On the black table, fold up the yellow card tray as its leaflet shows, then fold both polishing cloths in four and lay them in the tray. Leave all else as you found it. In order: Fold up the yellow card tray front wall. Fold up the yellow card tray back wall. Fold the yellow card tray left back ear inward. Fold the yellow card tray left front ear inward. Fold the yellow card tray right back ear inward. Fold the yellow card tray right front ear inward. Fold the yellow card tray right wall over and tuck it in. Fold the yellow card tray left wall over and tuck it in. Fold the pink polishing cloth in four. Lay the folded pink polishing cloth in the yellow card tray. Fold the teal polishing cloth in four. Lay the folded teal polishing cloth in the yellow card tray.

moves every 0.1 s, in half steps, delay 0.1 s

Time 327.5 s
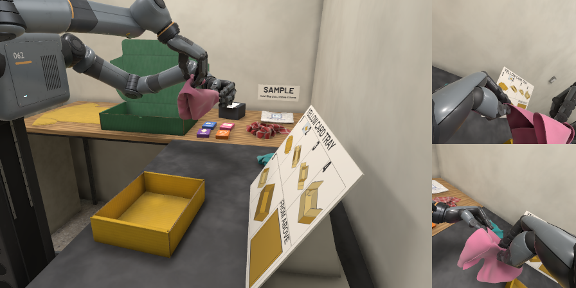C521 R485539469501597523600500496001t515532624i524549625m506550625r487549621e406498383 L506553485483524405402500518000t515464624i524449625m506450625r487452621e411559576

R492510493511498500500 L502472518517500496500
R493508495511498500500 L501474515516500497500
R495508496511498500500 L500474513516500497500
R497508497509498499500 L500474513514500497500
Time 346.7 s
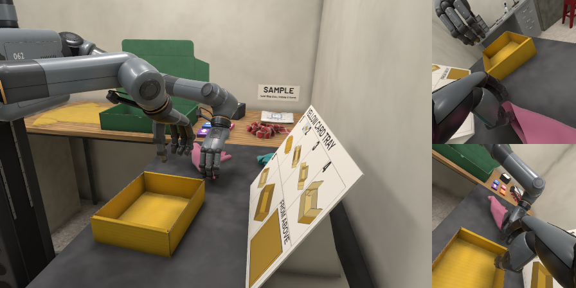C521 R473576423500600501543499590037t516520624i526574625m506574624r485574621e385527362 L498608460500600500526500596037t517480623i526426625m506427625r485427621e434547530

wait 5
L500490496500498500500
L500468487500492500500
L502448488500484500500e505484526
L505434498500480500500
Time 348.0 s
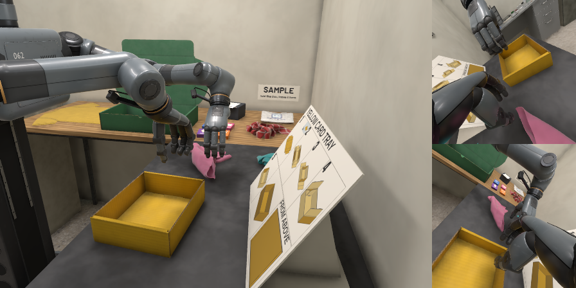C521 R473576423500600501543499590037t516520624i526574625m506574624r485574621e385526362 L500588461500600500504500600037t517480623i526426625m506427625r485427621e436542541

L509474522500474500500
L508478524500474500500
L509480527500472500500
L509482527500472500500
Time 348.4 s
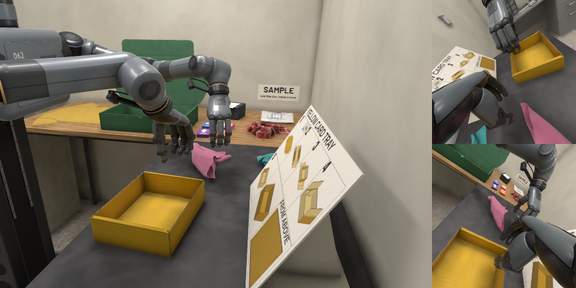C521 R473576423500600501543499590037t516520624i526574625m506574624r485574621e385526362 L503582466500600500483500599037t517480623i526426625m506427625r485427621e434541549

L508484529500474500500
L510482531500474500500e490492537
L508484535500472500500e490492537
L508486535500472500500e489494534
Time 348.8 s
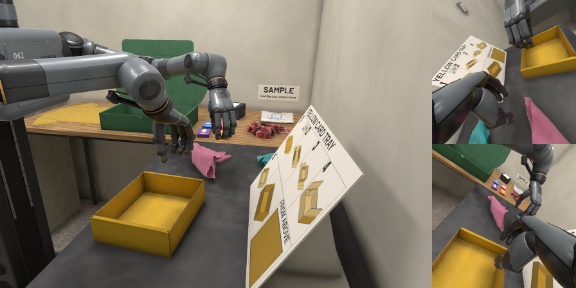C521 R473576423500600501543499590037t516520624i526574625m506574624r485574621e385526362 L505579473500600500464500593037t517480623i526426625m506427625r485427621e433540556

L507488537500474500500
L507488537500474500500
L509488538500472500500
L509490540500472500500
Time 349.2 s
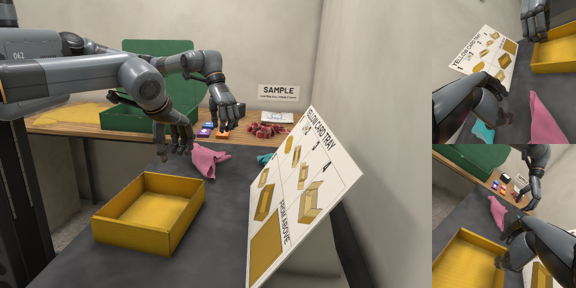C521 R473576423500600501543499590037t516520624i526574625m506574624r485574621e385526362 L506576481500600500445500584037t517480623i526426625m506427625r485427621e430539563

L508492541500474500500
L508494541500476500500
L508494541500476500500
L508494541500474500500
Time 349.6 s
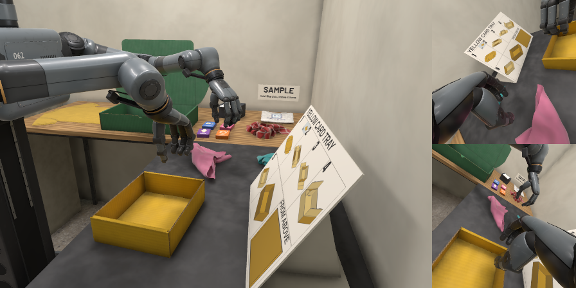C521 R473576423500600501543499590037t516520624i526574625m506574624r485574621e385526362 L508575490500600500431500572037t517480623i526426625m506427625r485427621e427539569

L508496541500474500500
L508496541500476500500
L509496540500478500500
L509498540502478501500
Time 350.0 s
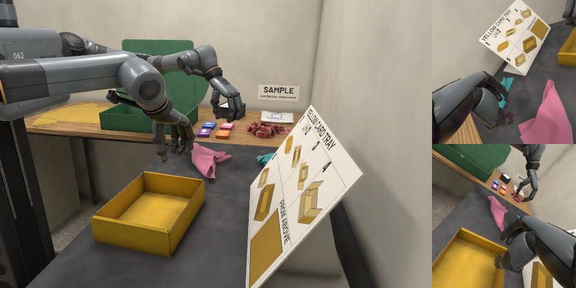C521 R473576423500600501543499590037t516520624i526574625m506574624r485574621e385526362 L510574499500600500419500558037t517480623i526426625m506427625r485427621e424539573

L507500539502478501500
L506502541500480500500
L508504541500480500500
L507504543500480500500e489492517
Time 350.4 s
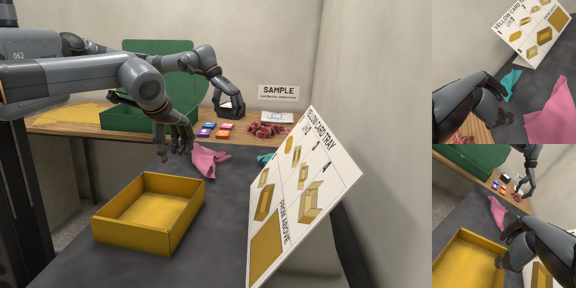C521 R473576423500600501543499590037t516520624i526574625m506574624r485574621e385526362 L512574507500600500411500545037t517480623i526426625m506427625r485427621e422539577

L507506543500482500500
L508508541500482500500
L508508541500482500500
L507506539500484500500
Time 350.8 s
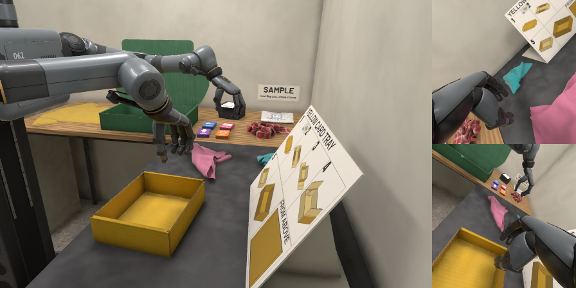C521 R473576423500600501543499590037t516520624i526574625m506574624r485574621e385526362 L513576516500600500405500532037t517480623i526426625m506427625r485427621e419538580

L506504530502488501500
L503502516
hold
L498500499
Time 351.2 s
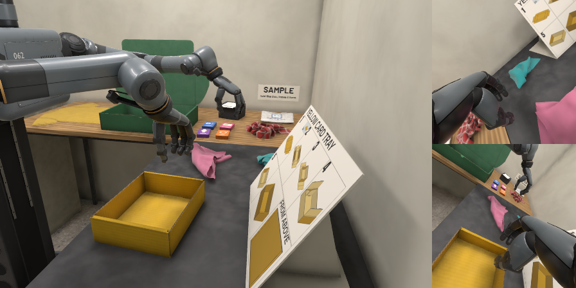C521 R473576423500600501543499590037t516520624i526574625m506574624r485574621e385526362 L514576521500600500404499527037t517480623i526426625m506427625r485427621e418538581

hold
L497506497500496500500
L495520490498490499500
L491532484500484500500
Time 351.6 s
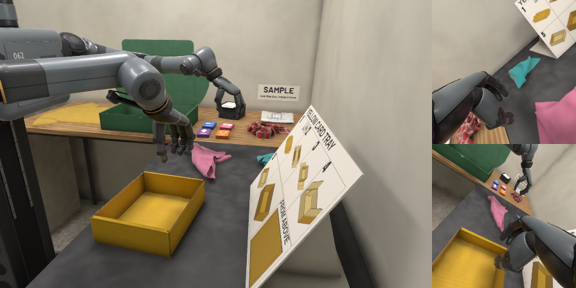C521 R473576423500600501543499590037t516520624i526574625m506574624r485574621e385526362 L514578520500600500403500524037t517480623i526426625m506427625r485427621e418539581

L489538483500482500500
L489538483500480500500
L490540486500480500500
L491540484501480498500
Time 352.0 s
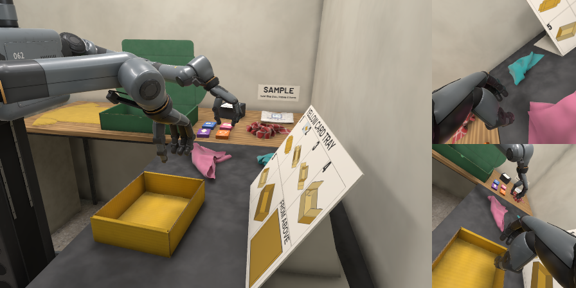C521 R473576423500600501543499590037t516520624i526574625m506574624r485574621e385526362 L511586516499600500400500509037t517480623i526426625m506427625r485427621e418544579

L490542486500480500500
L490542486500484500500
L492540488500488500500
L491540490500492500500
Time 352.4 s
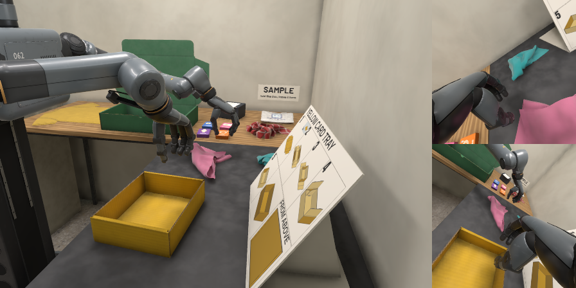C521 R473576423500600501543499590037t516520624i526574625m506574624r485574621e385526362 L510595513500600500400500497037t517480623i526426625m506427625r485427621e418549576

L493538491500494500500
L493536491500494500500
L495530492e500508494
L496524494500498500500
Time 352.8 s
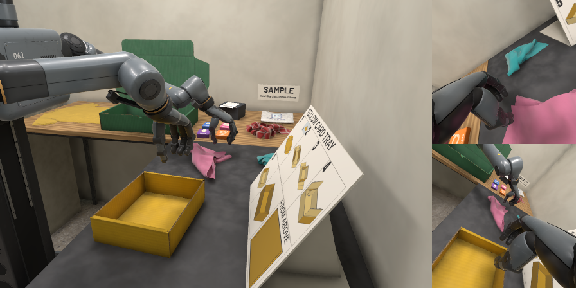C521 R473576423500600501543499590037t516520624i526574625m506574624r485574621e385526362 L508603511500600500400500493037t517480623i526426625m506427625r485427621e418553574

hold
hold
L500500500
hold
L500504500500496500500
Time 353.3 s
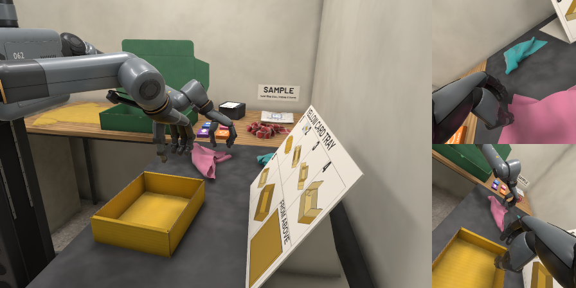C521 R473576423500600501543499590037t516520624i526574625m506574624r485574621e385526362 L508604511500600500400500493037t517480623i526426625m506427625r485427621e418553573

L504512501501492503500
L506520502500490504500
L506522500499488504500
L506520500499488504500
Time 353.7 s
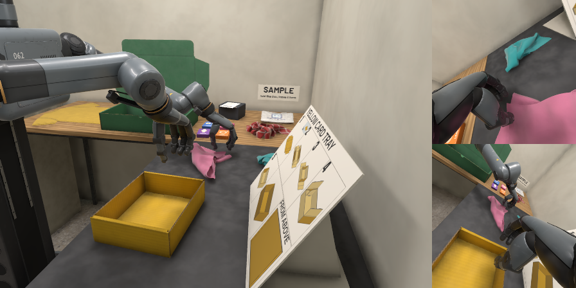C521 R473576423500600501543499590037t516520624i526574625m506574624r485574621e385526362 L509608511497600499401497486037t517480623i526426625m506427625r485427621e419555571

L506518500499490502500
L506518500499492502500
L506516502501492503500
L504512500501492503500
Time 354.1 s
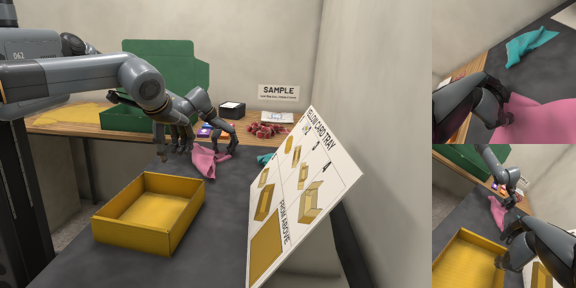C521 R473576423500600501543499590037t516520624i526574625m506574624r485574621e385526362 L510612511495600499402495479037t517480623i526426625m506427625r485427621e420556568

L504510500499494502500
L502508501499496502500
hold
L500504500500498500500
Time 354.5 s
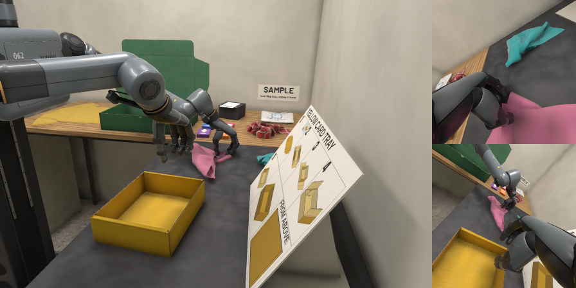C521 R473576423500600501543499590037t516520624i526574625m506574624r485574621e385526362 L511613511494600499403494476037t517480623i526427625m506427625r485427621e420557566

Lm500499500
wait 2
Lm500499500
Lt500495500i500505500m500505500r500505500
L501504503501500498500
L504504501501500496500t500495500i499505500m500505500r500505500
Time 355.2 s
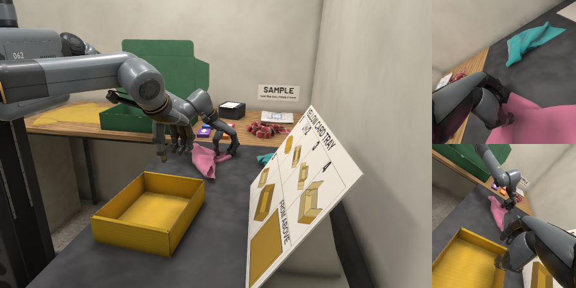C521 R473576423500600501543499590037t516520624i526574625m506574624r485574621e385526362 L511613511495600499403495475033t517478624i526429625m506429625r485429621e420557566

L504504501t500496500i499506500m500505500r500505500
L506504502t500496500i499506500m500505500r500505500
Lt500495500i499506500m500505500r500505500
L507506505t500494500i499506500m500505500r500505500
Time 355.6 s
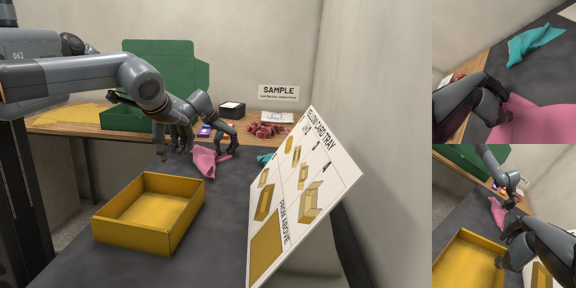C521 R473576423500600501543499590037t516520624i526574625m506574624r485574621e385526362 L512613511496600499403496475023t517476624i525436625m506436625r486436621e421557565

L507506505t500494500i499506500m500505500r500505500
L507506505t500498500i499506500m500506500r500505500
L507506503i499506499m500506499r500505500
L507506503i499507499m500506499r500505500
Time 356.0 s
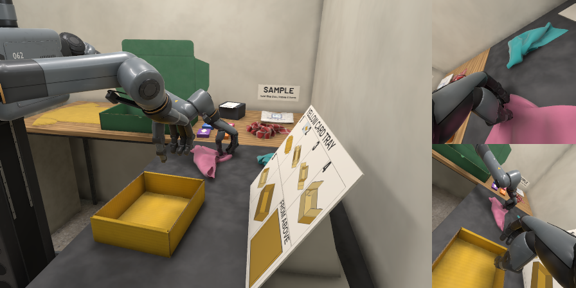C521 R473576423500600501543499590037t516520624i526574625m506574624r485574621e385526362 L513613512496600499403496475016t516475624i524443625m506442625r486442621e421557565

L507506505i499506500m500505500r500505500
L505506504i500505500m500504500r500505500
Li500505499m500504500r500505500
Lm500505500r500505500
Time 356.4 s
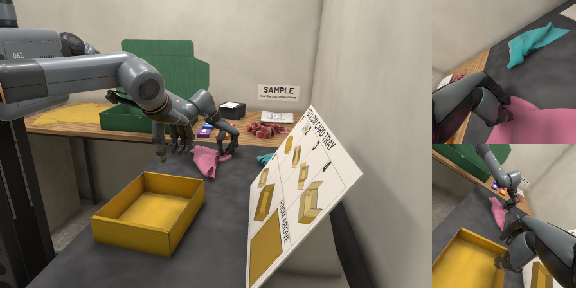C521 R473576423500600501543499590037t516520624i526574625m506574624r485574621e385526362 L514613512496600499403496475012t516476625i524448625m506448625r487447621e421557565

Lt501488498i500503499m500501500
Lt502483497i500506498m500501499
Lt502479495i499508497m500502498
Lm500504498
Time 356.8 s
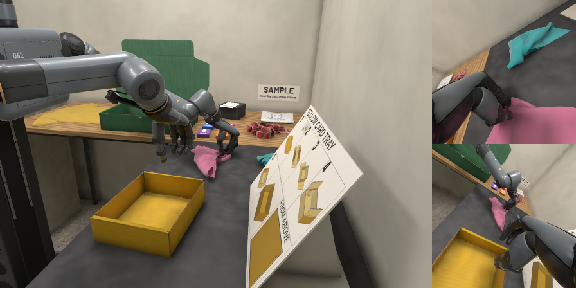C521 R473576423500600501543499590037t516520624i526574625m506574624r485574621e385526362 L514613512496600499403496475002t516470624i523454624m506449625r487452621e421557565

hold
hold
L501504503
L501502503501502498500
L499500504501504498500
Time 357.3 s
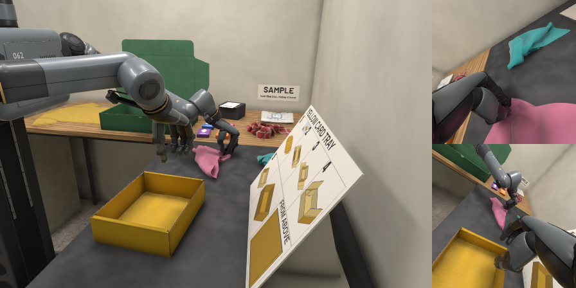C521 R473576423500600501543499590037t516520624i526574625m506574624r485574621e385526362 L514613512497600499403496475000t516466623i523454624m506451624r487452621e421557565

L497494503501506498500
L496488505501506498500
L494484504501508498500
L493482506501510498500
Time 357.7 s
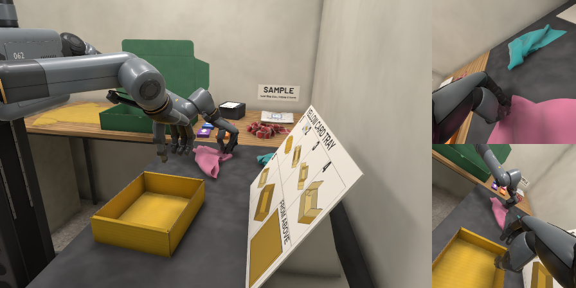C521 R473576423500600501543499590037t516520624i526574625m506574624r485574621e385526362 L513611513498600500402498480000t516464622i523455623m506451624r487452621e420556567

L492480505501512498500
L492478505499512497500
L493478506499512497500
L494482504501510498500
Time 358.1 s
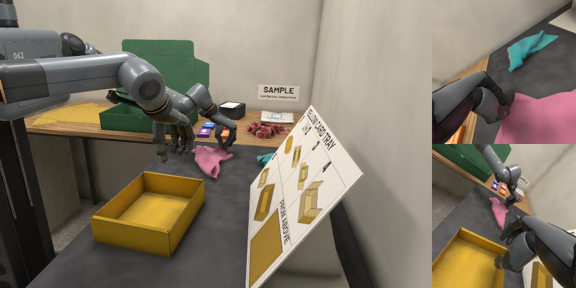C521 R473576423500600501543499590037t516520624i526574625m506574624r485574621e385526362 L512607514500600500401500489000t516464622i523455623m506451624r487452621e418554572

L496486505500508500500
L497494501e502490507
hold
hold
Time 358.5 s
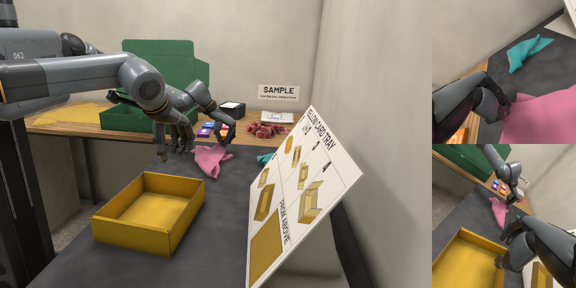C521 R473576423500600501543499590037t516520624i526574625m506574624r485574621e385526362 L511605515500600500400499492000t516464622i523455623m506451624r487452621e418553574

L500498500
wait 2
R514500518499510502500 L499492504500504500500
R531502537501522503500 L498486506500508500500
R537504548503528503500e533500521 L496482509500508500500
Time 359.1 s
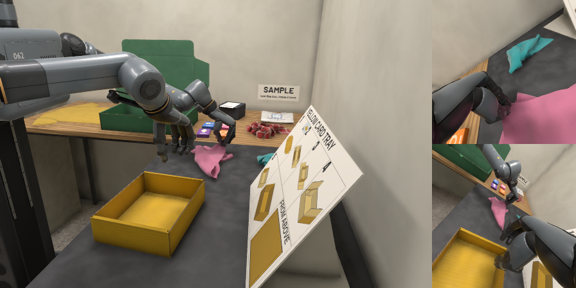C521 R475576426499600501548500588037t516520624i526574625m506574624r485574621e388527363 L511604515500600500400500494000t516464622i523455623m506451624r487452621e418552575

R536504548503528503500 L496484511500508500500
R534504545503528503500 L495482509500510500500
R533506542503530503500 L495482509500510500500
R531508542504530501500 L496480511500508500500
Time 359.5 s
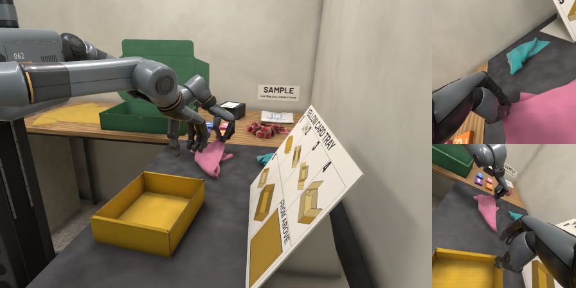C521 R483577436496600503565500576037t516520624i526574625m506574624r485574621e395528369 L510600517500600500400500501000t516464622i523455623m506451624r487452621e416549578

R529510541504530501500 L496480511500508500500
R526510538504530501500 L496482509500510500500
R525512537503528503500 L496482511500510500500
R522514534504528501500 L495482513500508500500
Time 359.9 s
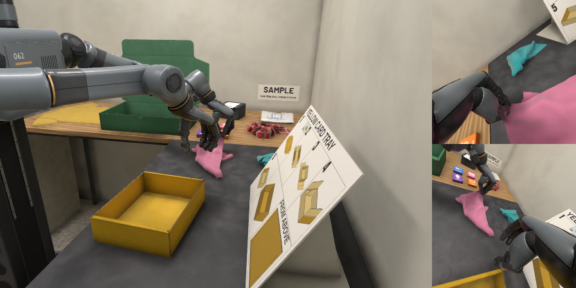C521 R488579443495600507579500562037t516520624i526574625m506574624r485574621e399529372 L509597519500600500400500507000t516464622i523455623m506451624r487452621e415547580

R520518531504528501500 L496482511500506500500
R517520528504526501500 L496482511500506500500
R515522527504526501500 L496482509500506500500
R514526526504526500500 L496484511500506500500
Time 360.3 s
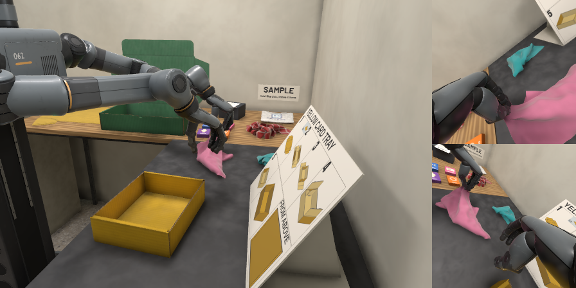C521 R493583451495599511591500542037t516520624i526574625m506574624r485574621e404534378 L508592522500600500401500513000t516464622i523455623m506451624r487452621e414544584

R513526522504524500500 L496484511499506502500
R512526519504522501500 L496486509
R508526518504520501500e510514519 L498486510500504500500
R507526515504518501500 L498488510500504500500
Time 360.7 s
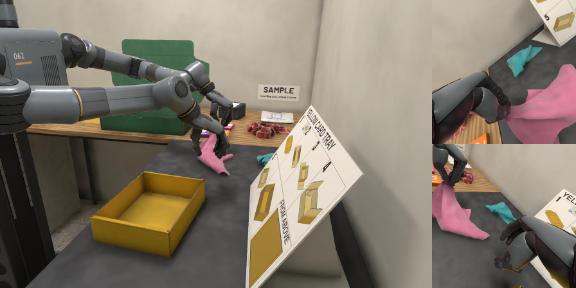C521 R496589456496599515597500526037t516520624i526574625m506574624r485574621e406538383 L508589524500600500401500516000t516464622i523455623m506451624r487452621e412542586

R506520513503516499500 L497488507500504500500
R501514509
R501504503500504500500
R500500500
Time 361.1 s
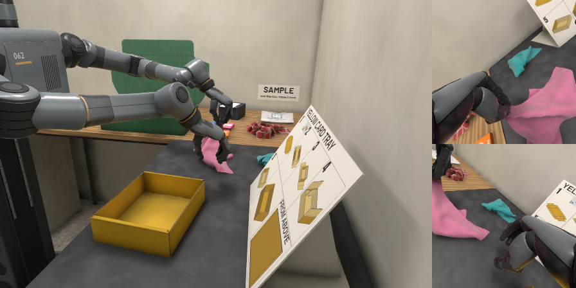C521 R497592458497599517599500517037t516520624i526574625m506574624r485574621e407540385 L507588525500600500402500518000t516464622i523454623m506451624r487452621e412541587

L500500500
hold
hold
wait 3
R509502516498500499500t500502500i500498500m500498500r500498500
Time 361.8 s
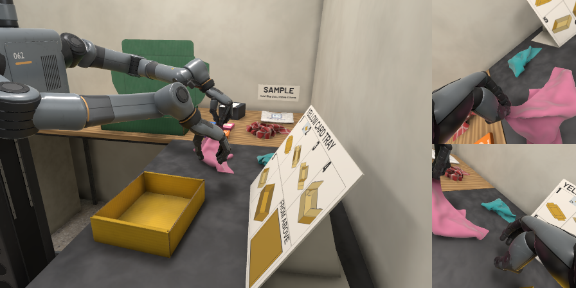C521 R497592458497599517599500516037t516520624i526574625m506574624r485574621e407540385 L507588525500600500402500518000t516464622i523454623m506451624r487452621e412541587

R517504534494500500500t501504500m500499500
R522506543491502501500t500501500m500499500
R521508540491502501500
R520510537494502500500t500499500
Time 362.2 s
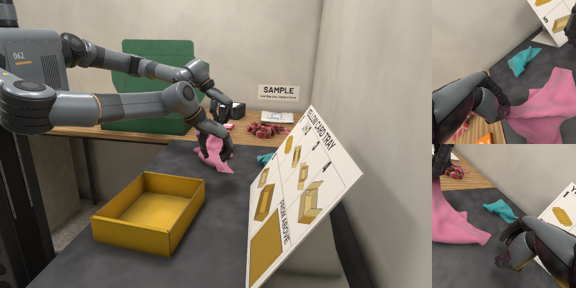C521 R502594466497599512599502515033t517522624i526572625m506572624r485572621e412541394 L507588526500600500402500518000t516464622i523454623m506451624r487452621e412541587

R519514535492502499500
R518516532492502499500
R517518530492502499500
R516520525491502501500 L500500500
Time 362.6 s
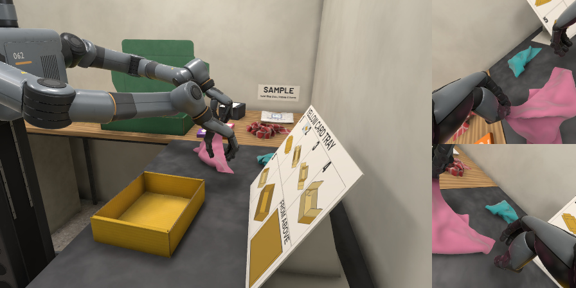C521 R506597473496600506599503514033t517522624i526572625m506572624r485572621e416541404 L507588525500600500402500518000t516464622i523454623m506451624r487452621e412541587

R517518523493502502500
R514520520496500500500
R513524518496500499500
R512526513496500499500
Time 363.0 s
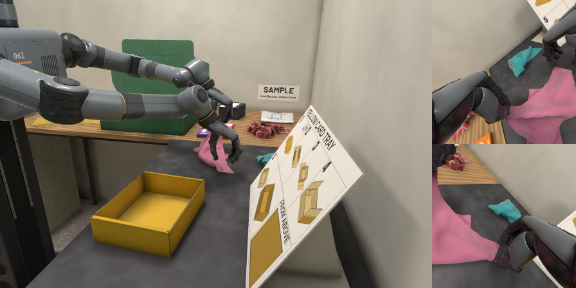C521 R509602477495600502599504513033t517522624i526572625m506572624r485572621e418542413 L507588525500600500402500518000t516464622i523454623m506451624r487452621e412541587

R511526511496500499500
R507526509496500499500
R506524507
R503514503
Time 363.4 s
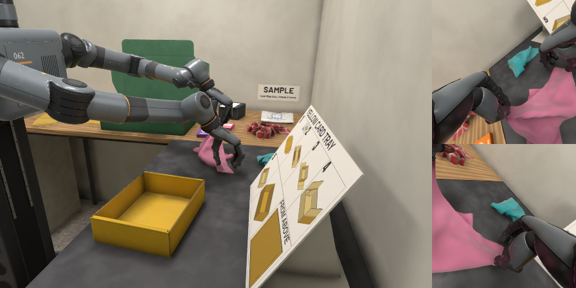C521 R511608479496600500599504513033t517522624i526572625m506572624r485572621e418544420 L507588525500600500402500518000t516464622i523454623m506451624r487452621e412541587

Re502494501
hold
hold
R500502500
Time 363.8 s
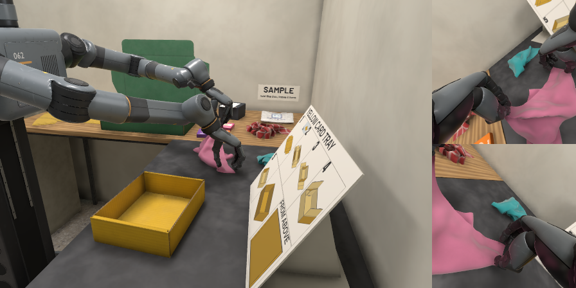C521 R511608479496600500599504513033t517522624i526572625m506572624r485572621e418543420 L507588525500600500402500518000t516464622i523454623m506451624r487452621e412541587

R500508500
R500512500
R498512499
R498512499
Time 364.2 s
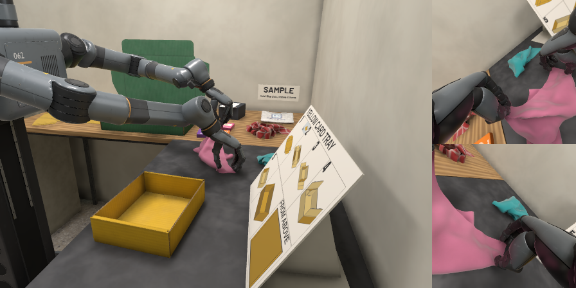C521 R511610479496600500599504513033t517522624i526572625m506572624r485572621e418544420 L507588525500600500402500518000t516464622i523454623m506451624r487452621e412541587

R500510500
R500506500
hold
hold
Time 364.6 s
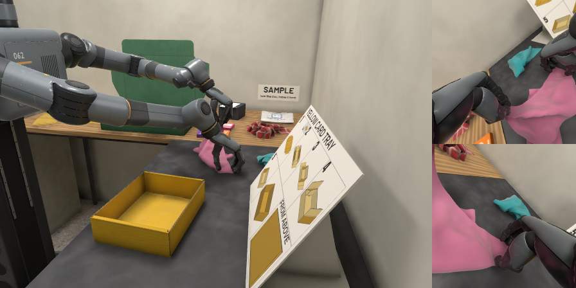C521 R511612479496600500599504513033t517522624i526572625m506572624r485572621e418545421 L507588525500600500402500518000t516464622i523454623m506451624r487452621e412541587

hold
R504502500
R508502501
R506504502
hold
R500506500
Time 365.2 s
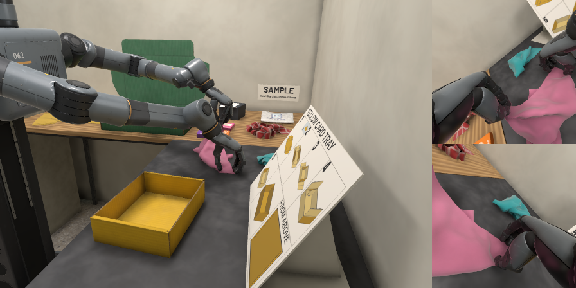C521 R512612479496600500599504513033t517522624i526571625m506571624r485572621e418545423 L507587525500600500402500518000t516464622i523454623m506451624r487452621e412541587

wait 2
R498506499t500503500i500498500m500498501r500498500
Rt500505500i500495500m500496501r500495500 L502500501
Rt500505500m500496500
Rt500505500i500495500m500495500r500495500
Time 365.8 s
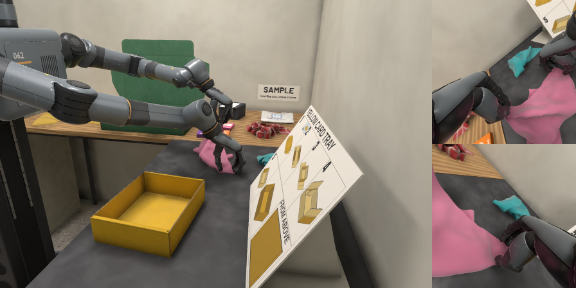C521 R512612479496600500599504513027t517524624i525568625m506569625r485569621e418545423 L507587525500600500402500518000t516464622i523454623m506451624r487452621e412541587

Rt500505500i500495500m500495500r500495500
R498506499t500505500i500495500m500496500r500495500
Rt500506500i500495500m500495500r500495500
Rt501507499i500495500m500495500r500495500
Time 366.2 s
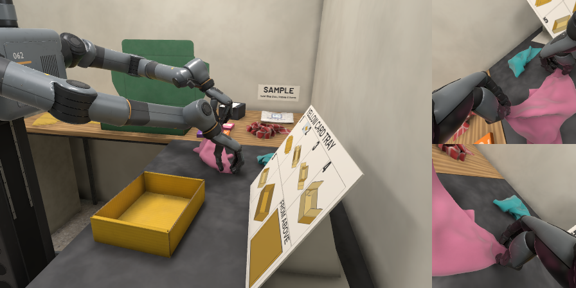C521 R512612479496600500599504513019t516527624i525562625m506563624r486563621e418545423 L507587525500600500402500518000t516464622i523454623m506451624r487452621e412541587

Rt501508499i500495500m500495500r500495500
Rt501508499i499495500m500495500r500495500
Ri499495500m500495500r500495500
Rt500506500i499494500m500495500r500495500
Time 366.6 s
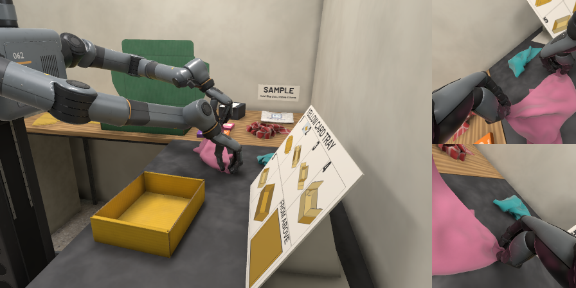C521 R512612479496600500599504513007t517533624i524556625m506557625r487556621e418545423 L507587525500600500402500518000t516464622i523454623m506451624r487452621e412541587

Rt500505500i499494500m500495500r500495500
Rt500506500i499494499m500495500r500495500
Rt500508500m500494500r500495500
Rt500506498m500499499
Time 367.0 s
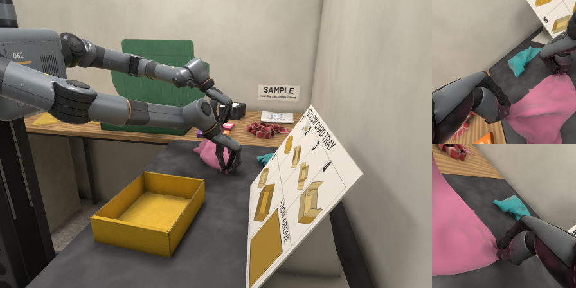C521 R512612479496600500599504513000t517535625i524550625m506552625r487550621e418545423 L507587525500600500402500518000t516464622i523454623m506451624r487452621e412541587

Rt501512496i499494498m500497498
Rt501516495i499492497m500495498
Rt502518495i499491497m500494498
R501504498
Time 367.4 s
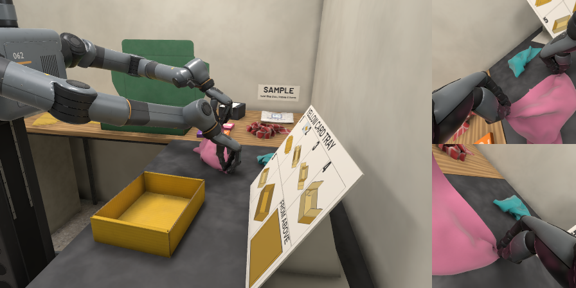C521 R512612479496600500599504513000t516539624i524548624m506550625r487548621e418545423 L507587525500600500402500518000t516464622i523454623m506451624r487452621e412541587

R499504497t502515495
R497500497500502500500
R497496497498504499500
R496490494499506497500
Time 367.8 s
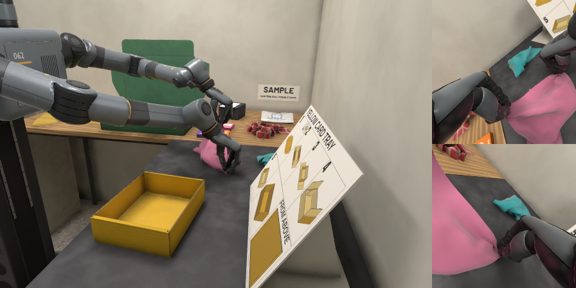C521 R511612479496600500599504512000t516540624i524549624m506551625r487548621e418545422 L507588525500600500402500518000t516464622i523454623m506451624r487452621e412541587

R491482495501506498500
R489476496501508498500
R489474496501508498500
R489474494501508498500
